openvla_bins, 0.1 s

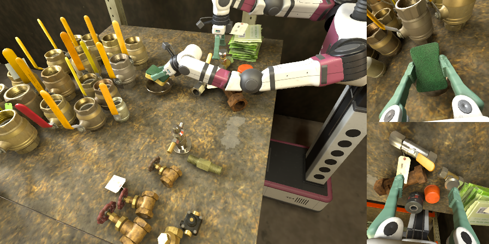R 156 -314 960, 8 67 74, 34 -71 61, 100. L -111 -218 988, -69 16 71, 44 -69 58, 49. Camera 677, -8 -67 -74

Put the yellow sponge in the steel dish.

128 128 128 128 128 128 255 128 128 128 128 128 128 122
